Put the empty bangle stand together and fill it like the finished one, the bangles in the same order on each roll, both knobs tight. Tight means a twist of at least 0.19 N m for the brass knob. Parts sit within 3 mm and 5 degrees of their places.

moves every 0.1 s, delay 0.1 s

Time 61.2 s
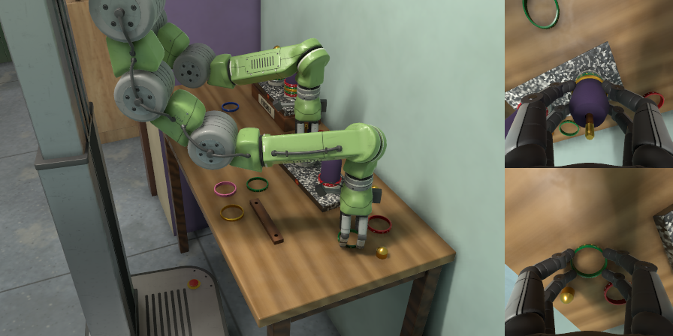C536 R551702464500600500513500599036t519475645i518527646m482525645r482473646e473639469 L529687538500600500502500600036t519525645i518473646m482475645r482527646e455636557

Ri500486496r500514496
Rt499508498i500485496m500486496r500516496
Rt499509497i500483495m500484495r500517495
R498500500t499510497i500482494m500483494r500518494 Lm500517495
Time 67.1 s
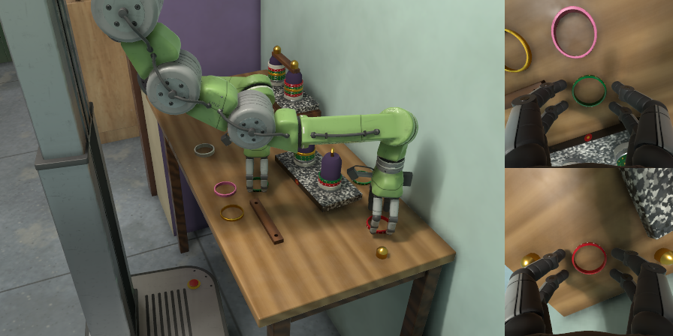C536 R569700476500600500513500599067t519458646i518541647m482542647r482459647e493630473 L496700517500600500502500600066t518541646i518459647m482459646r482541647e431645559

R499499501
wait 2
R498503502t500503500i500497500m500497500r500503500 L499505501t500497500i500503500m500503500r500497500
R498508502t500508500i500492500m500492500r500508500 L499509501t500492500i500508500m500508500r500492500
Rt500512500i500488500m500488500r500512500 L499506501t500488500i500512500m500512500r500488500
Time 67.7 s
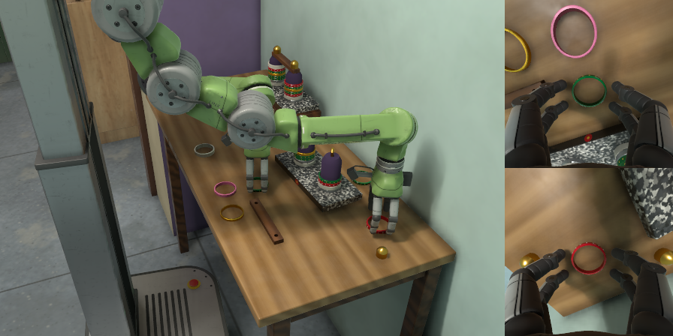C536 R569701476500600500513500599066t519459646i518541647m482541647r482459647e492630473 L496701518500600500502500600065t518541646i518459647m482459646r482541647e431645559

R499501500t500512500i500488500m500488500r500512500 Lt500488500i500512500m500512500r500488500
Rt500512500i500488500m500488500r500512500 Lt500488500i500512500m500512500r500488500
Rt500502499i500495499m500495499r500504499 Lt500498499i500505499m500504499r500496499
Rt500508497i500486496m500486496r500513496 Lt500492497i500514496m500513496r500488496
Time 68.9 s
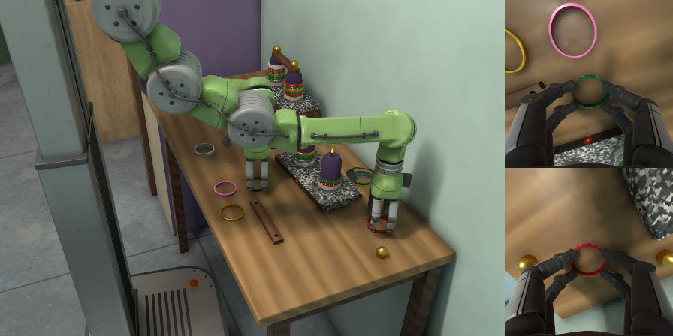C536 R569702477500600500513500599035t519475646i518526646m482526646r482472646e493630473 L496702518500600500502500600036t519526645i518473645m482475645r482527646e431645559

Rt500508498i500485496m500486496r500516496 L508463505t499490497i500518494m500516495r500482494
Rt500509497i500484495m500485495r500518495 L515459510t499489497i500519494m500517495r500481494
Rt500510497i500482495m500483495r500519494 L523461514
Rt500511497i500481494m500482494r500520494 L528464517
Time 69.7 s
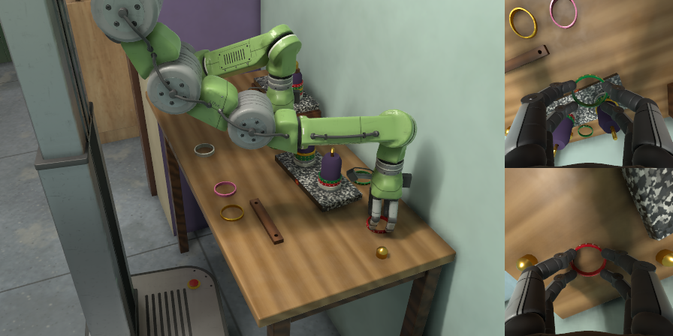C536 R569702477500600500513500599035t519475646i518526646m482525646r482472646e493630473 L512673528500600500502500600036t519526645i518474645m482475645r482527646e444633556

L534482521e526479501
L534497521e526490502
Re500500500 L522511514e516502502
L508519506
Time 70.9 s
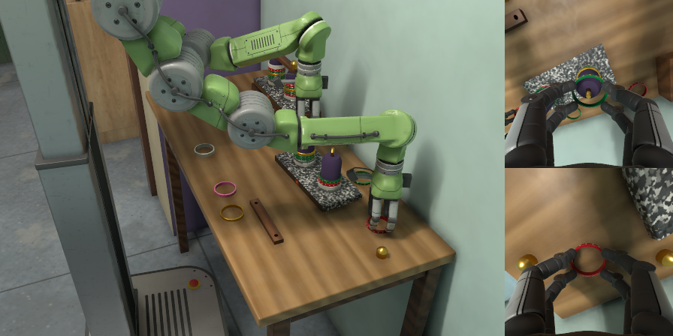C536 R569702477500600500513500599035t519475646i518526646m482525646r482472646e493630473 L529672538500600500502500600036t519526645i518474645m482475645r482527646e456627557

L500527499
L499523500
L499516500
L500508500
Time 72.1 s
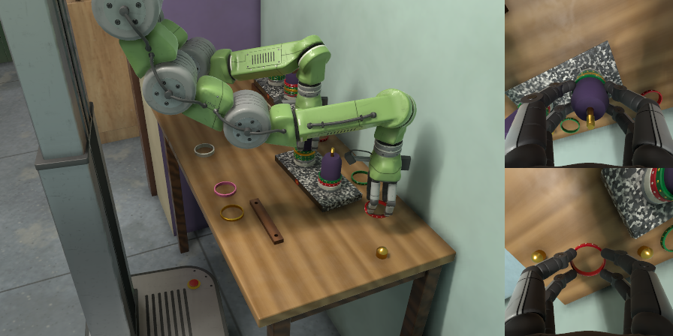C536 R567689480500600500513500599035t519475646i518526646m482525646r482472646e490630474 L530685538500600500502500600046t519533646i518471646m482471646r482530646e455632557

R477462536 L496467501t500506500i500491500m500491500r500509500
R476463537 L488463504r500503500
R476464538 L478468508m500499500
R475469539 L465488511
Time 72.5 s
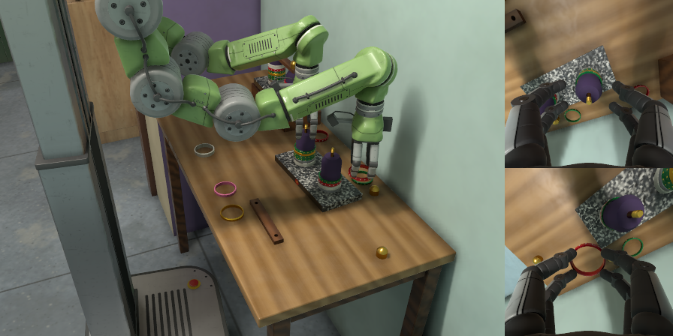C536 R557673495501600500513500599035t519475646i518526646m482525646r482472646e484629479 L527671539501600500502500600067t519542647i518458646m482459646r482541646e454629557

R473474542 L455509514
R471483545 L451520516
R470491547 L450521516
R470496547 L451521516
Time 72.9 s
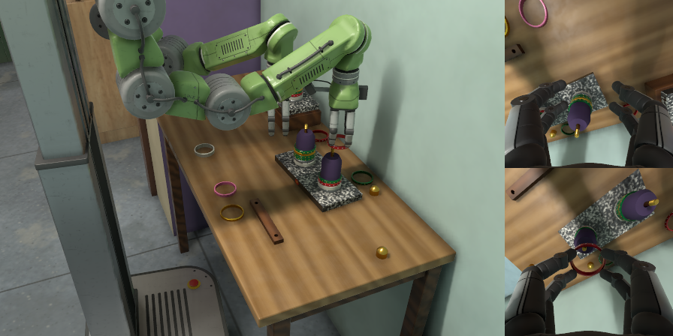C536 R545663513500600500513500599035t519475646i518526646m482525646r482472646e478626485 L508675545501600500502500600067t519542646i518458646m482459646r482541646e438633562

R471498546 L452521515
R471501545 L452521515
R473504542 L451521515
R482514528e490492506 L451520514e473503507
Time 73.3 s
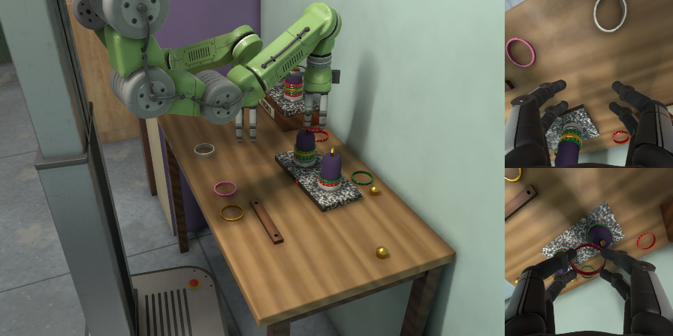C536 R532663533500600499513501599035t519475646i518526646m482525646r482472646e473627492 L486684551501600500502500600067t519542646i518458646m482459646r482541646e415638568

R491521512 L452520514
R497516503 L451521514
L453521513
L465520510
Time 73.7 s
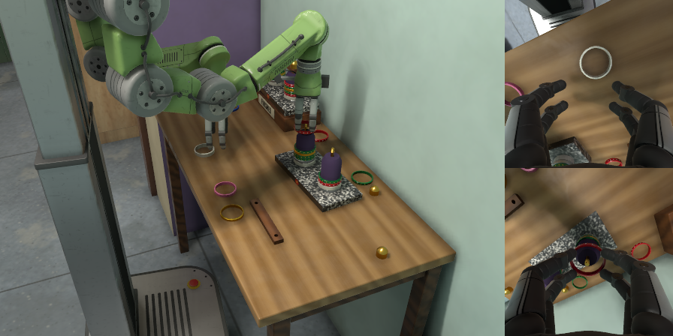C536 R529670539500600499513501599035t519475646i518526646m482525646r482472646e470626494 L465693557501600500502500600067t519542646i518458646m482459646r482541646e392638572

L477519506
L489512503
hold
hold
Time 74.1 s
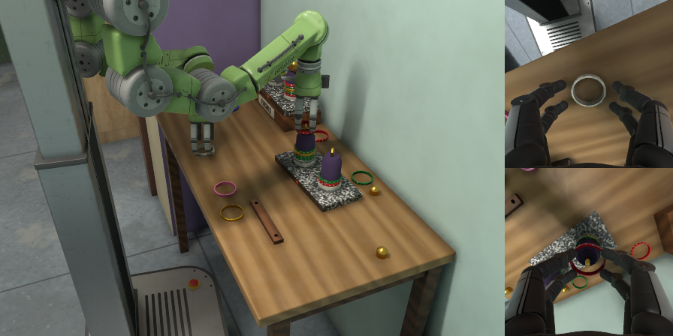C536 R529670539500600500513500599035t519475646i518526646m482525646r482472646e470626494 L457699560500600500502500600067t519542646i518458646m482459646r482541646e381636574

hold
hold
hold
R498499499
R498499498 L500500498
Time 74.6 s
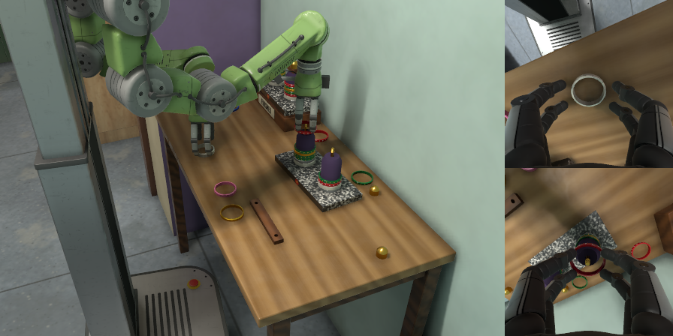C536 R529670539500600500513500599035t519475646i518526646m482525646r482472646e470626494 L457699560500600500502500600067t519542646i518458646m482459646r482541646e381636574

R499500498
hold
hold
hold
R500514500 L498507500t500494500i500506500m500506500r500494500e499506499
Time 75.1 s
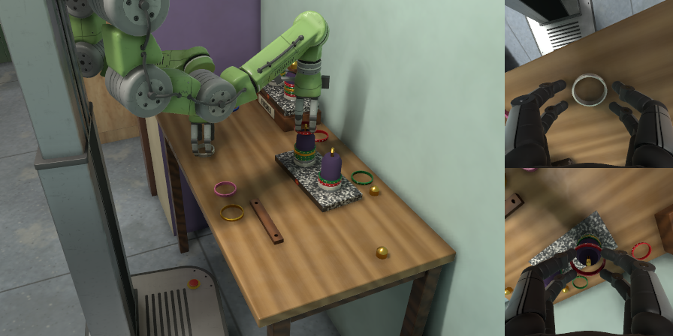C536 R529670539500600500513500599035t519475646i518526646m482525646r482472646e470627493 L457700560500600500502500600067t519542646i518458646m482459646r482541646e381636574

R501529500 L498513501t500489500i500511500m500511500r500489500
R500530500 L499510500t500488500i500512500m500512500r500488500
R500521500 Lt500488500i500512500m500512500r500488500
R499513499
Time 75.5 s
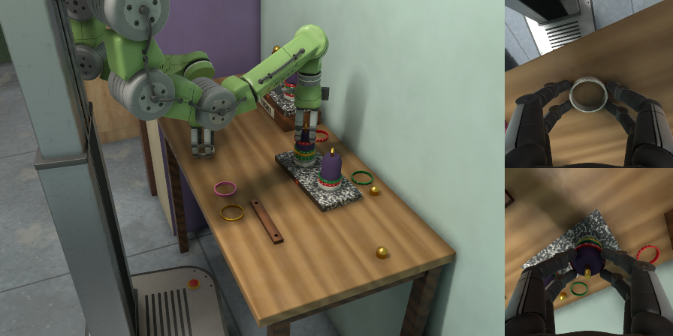C536 R529679539500600500513500599035t519475646i518526646m482525646r482472646e469632493 L457703560500600500502500600049t519532647i518467646m482467646r482533646e381638574

Lt500495498i500508498m500508498r500493498
Lt500489496i500517495m500517495r500485496
Lt500485494i500524492m500524492r500479493
Lt500485495i500522493m500522493
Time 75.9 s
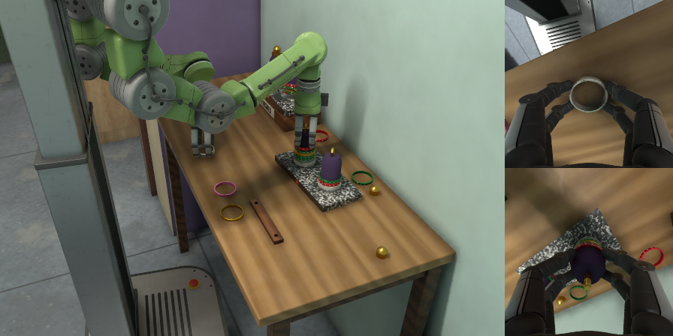C536 R529682539500600500513500599034t520475646i518526646m482525646r482472647e469633493 L457703560500600500502500600044t519530646i518470646m482470646r482530646e381638574

Li500521494
R500501499 L499500500
Rt499513496i500479493m500480493
Rt499506498i500488496m500488496r500515495
R499499500t499494500i500503500m500504500r500499499
R499498499t499485501i500514501m500515501r500488500
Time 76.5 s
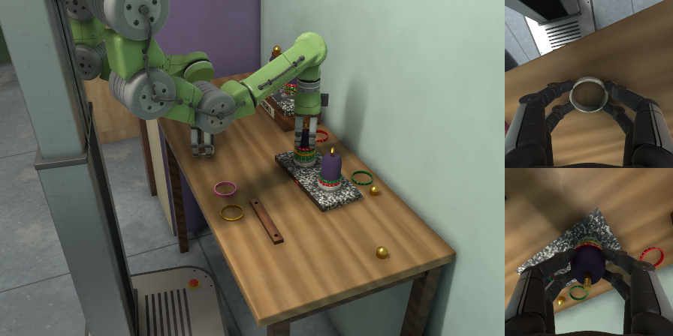C536 R529683539500600500513500599035t520475646i518526646m482525646r482472646e469633493 L456703560500600500502500600042t519529646i518470646m482471646r482529646e381638574

R500494499t499483501i500517501m500518501r500486500
R500481499
R498469498t500496500i500506500m500506500 L500498499
R491463492r500498500 L500484499
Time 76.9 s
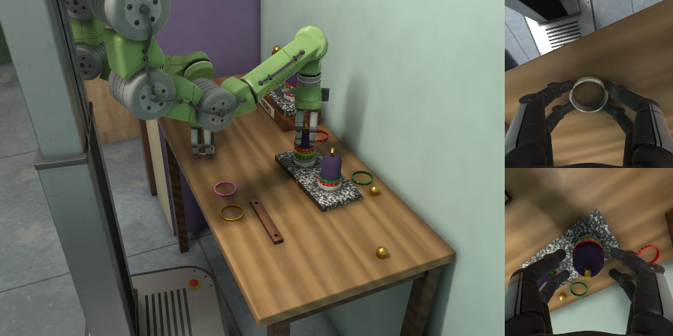C536 R529677539500600500513500599067t518458647i518541647m482541647r482459646e469632493 L457703560500600500502500600042t519529646i518470646m482471646r482529646e381638574

R483465484e487482489 L503469498e500499500
R474482474 L515465494
R467501467 L530468489
R465516464 L541472486
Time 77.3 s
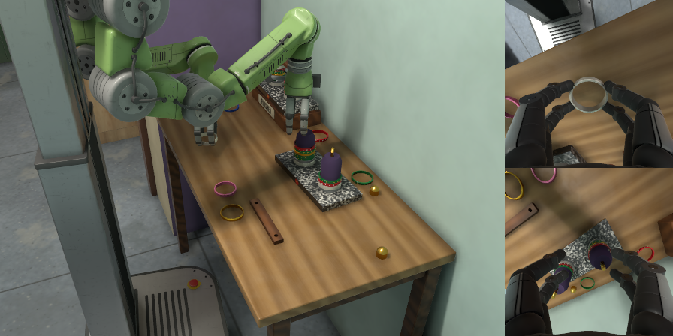C536 R521666530500600500513500599067t519458647i518541647m482542647r482458646e463626488 L461691559501600500502500600042t519529646i518470646m482471646r482529646e384638573

R467523465 L546477485
R467527467 L547480485
R467526468 L547480485
R466526467 L546480485
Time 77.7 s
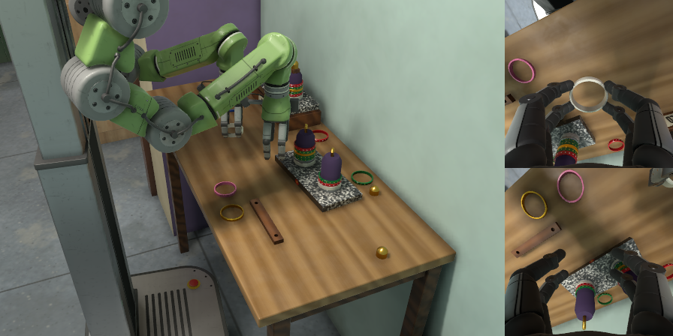C536 R506676515500600500513500599067t519458647i518541647m482542647r482458646e447633475 L482681552500600500502500600042t519529646i518470646m482471646r482529646e406640569

R467526467 L545480486
R467525468 L545479486
R466525468 L546479485
R467526468 L546480485
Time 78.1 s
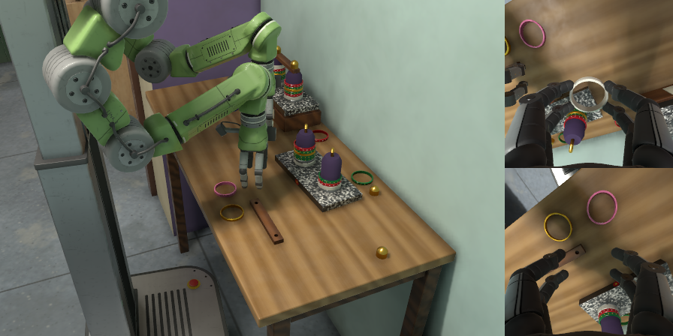C536 R492687501500600500513500599067t519458647i518541647m482542647r482458646e429638464 L502672546500600500502500600042t519529646i518470646m482471646r482529646e429636564

R469525470 L546482485
R476524477 L547487486
R485521486 L544495487
R493512494 L529510491
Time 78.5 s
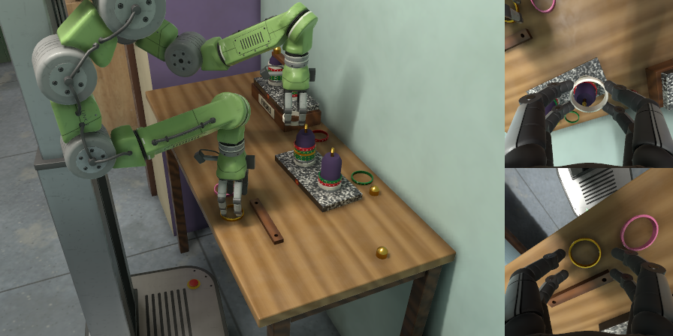C536 R481698489500600500513500599067t519458647i518541647m482542647r482458646e412636457 L523666540499600500502500600042t519529646i518470646m482471646r482529646e451629559

L512521496
L502516500
hold
hold
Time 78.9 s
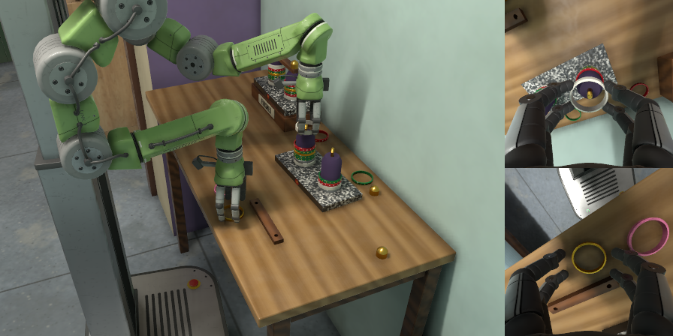C536 R480700488500600500513500599067t519458647i518541647m482542647r482458646e410636457 L529672538500600500502500600042t519529646i518470646m482471646r482529646e458631557

hold
hold
hold
R500500501
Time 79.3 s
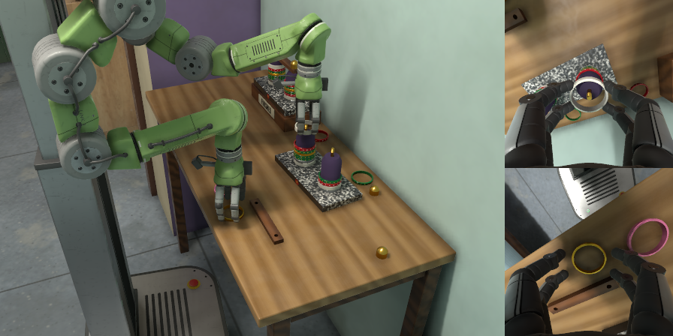C536 R480700488500600500513500599067t519458647i518541647m482542647r482458646e410636457 L529672538500600500502500600042t519529646i518470646m482471646r482529646e458631557

R500500501 L499500501
hold
R499500500 L499499501t499486496i501521494m501521494r501479494
Li501521494m501521494r501479494
Li501521494m501521494r501479494
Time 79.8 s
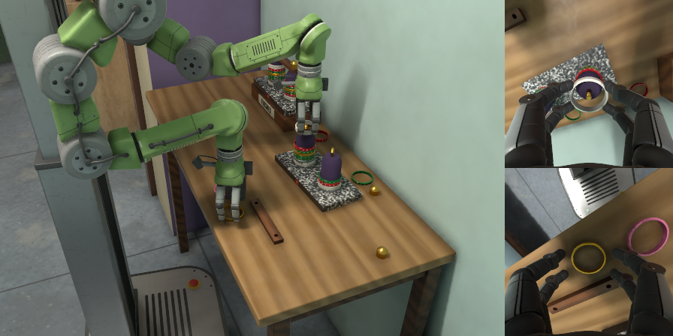C536 R480700488500600500513500599067t519458647i518541647m482542647r482458646e410636457 L529672539500600500502500600042t519529646i518470646m482471646r482529646e458631557

R499502500t500506500i500495500m500494500r500506500 L498506500i501521494m501521494r501479494
R498507500t500511500i500489500m500489500r500511500 L498518500i501521494m501521494r501479494
R498508501t500512500i500488500m500488500r500512500 L498524500i501521494m501521494r501479494
Rt500512500i500488500m500488500r500512500 L499522501i501521494m501521494r501479494
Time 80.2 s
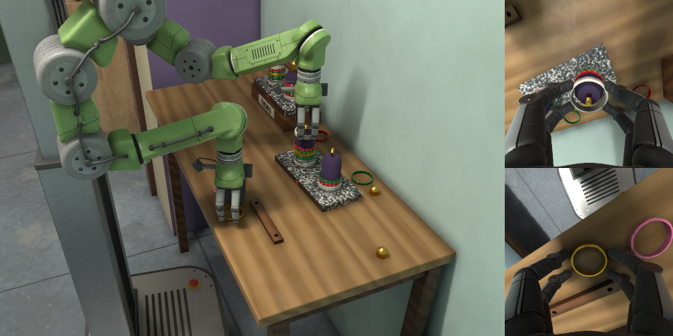C536 R480703488500600500513500599053t519466647i518535647m482535647r482465646e410637457 L529677538500600500502500600042t519529646i518470646m482471646r482529646e457633557

L499514500i501521494m501521494r501479494
Rt500505498i500491497m500492498r500507498 L499505500i501521494m501521494r501479494
Rt500510496i500482494m500483494r500515495 Li501521494m501521494r501479494
Rt500515495i500475492m500477492r500521493 Li501521494m501521494r501479494
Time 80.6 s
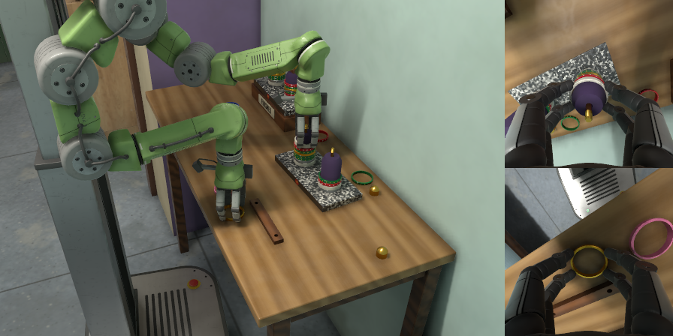C536 R480703489500600500513500599043t519471647i518530647m482530647r482471646e410637457 L529682538500600500502500600042t519529646i518470646m482471646r482529646e456636557

Rt500512497i500482495m500483495r500517496 Li501521494m501521494r501479494
Rt500507498i500485496m500487496r500515496 Li501521494m501521494r501479494
Rt499508498i500484495m500485496r500516495 Li501521494m501521494r501479494
Rt499509498i500482495m500484496r500518495 Li501521494m501521494r501479494
Rt499510497i500481494m500483495r500519494 Li502521494m501522494r501479494
Li502521494m502522494r502479494
Li502521494m502521494r502479494
L499499500i502521494m502522493r502479494
Li502521494m502522493r502479494
Li502521494m502522493r502479494
Li502521494m502522494r502479494
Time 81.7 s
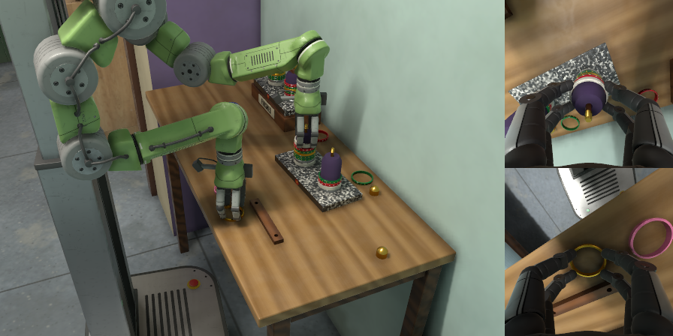C536 R480702489500600500513500599035t519475645i518526646m482525645r482472646e410637457 L529682538500600500502500600042t519529646i518470646m482471646r482529646e456636557

Li502521494m502521494r502479494
R498500500 Lt499489498i501516496m501516496r501484496
R499486500 L499499500t500496499i500506499m500506499r500495499
R503469501 L499498500t500501500i500499500m500499500r500501500
R517462506 L498497500i500499500m500499500r500501500
R530464510 L498494501t500501500i500498500m500498500r500501500
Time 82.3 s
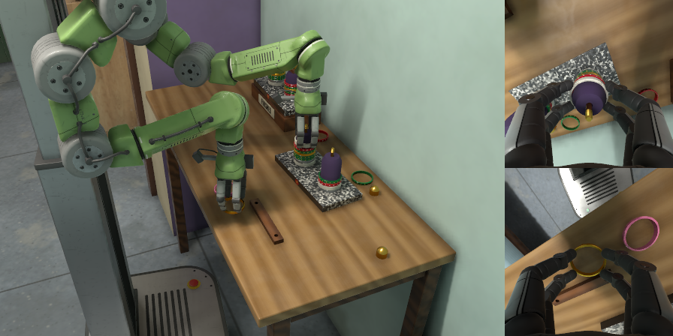C536 R481694489500600500513500599035t519475645i518526646m482525645r482472646e410636457 L529682538500600500502500600046t519531646i518469646m482469646r482531646e456636557

R541469514 L499482501t500502500i500498500m500498500r500502500
R546474515 L498470501t500506500i500494500m500494500r500506500
R547475515 L486470504t500510500i500490500m500490500r500510500
R546475515 L473477508t500508500i500493500m500492500r500508500
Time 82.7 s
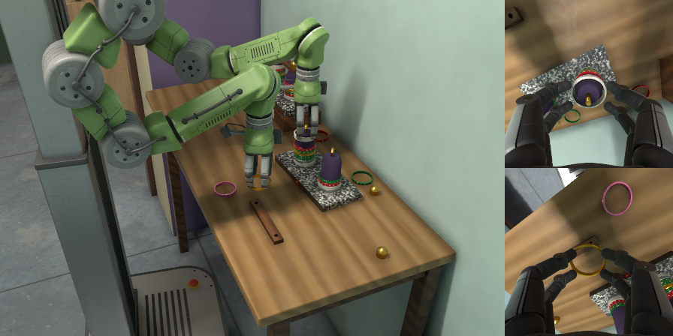C536 R500681495499600500513500599035t519475645i518526646m482525645r482472646e428636465 L528673539501600500502500600054t519535646i518465646m482465646r482534646e456633557

R545475515 L469491509
R545475516 L473503508
R547475516 L484506505i500499501
R548477515 L495503502
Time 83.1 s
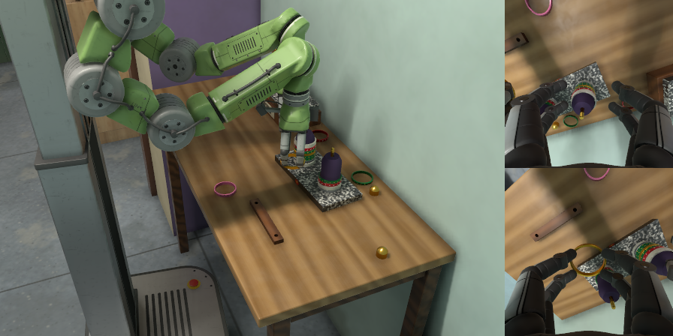C536 R521670502499600500513500599035t519475645i518526646m482525645r482472646e450632474 L516670542501600500502500600065t519541646i518460646m482459646r482541646e446633560

R549484515
R546492514 Lr500500501
R530507509e525493508
R512519504
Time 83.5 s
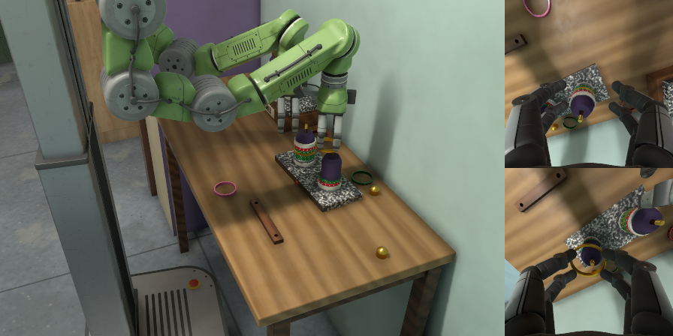C536 R541665509499600500513501599035t519475645i518526646m482525645r482472646e471625482 L516671542500600500502500600066t519541646i518459647m482459646r482541646e445634560

R501516501
R498507500
hold
hold
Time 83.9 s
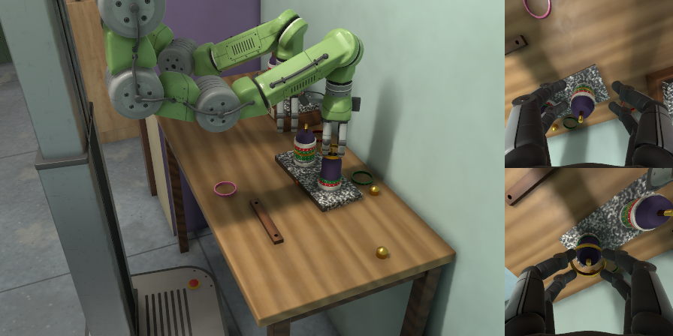C536 R543670509500600500513500599035t519475645i518526646m482525645r482472646e473626483 L516671542500600500502500600066t519541646i518459647m482459646r482541647e445633560

hold
hold
hold
R497499500
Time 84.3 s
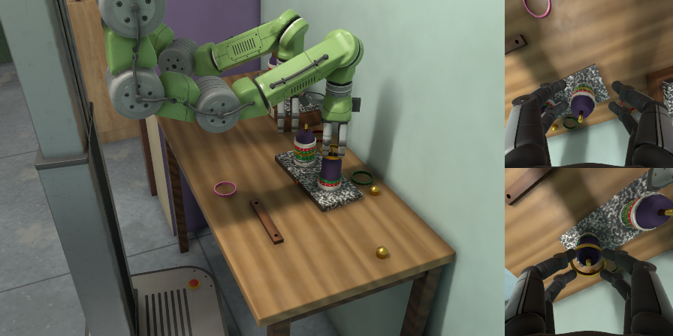C536 R543671509500600500513500599035t519475645i518526646m482525645r482472646e473626483 L516671542500600500502500600066t519541646i518459647m482459646r482541647e445633560

hold
hold
hold
R500510500
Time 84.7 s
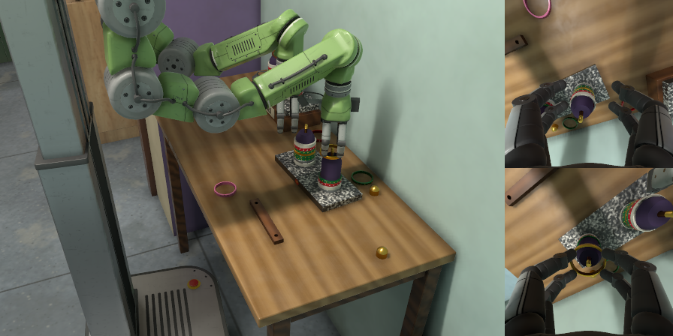C536 R543671509500600500513500599035t519475645i518526646m482525645r482472646e472626483 L516671542500600500502500600066t519541646i518459647m482459646r482541647e445633560

R501522501
R500529501
R500529500
R499524500
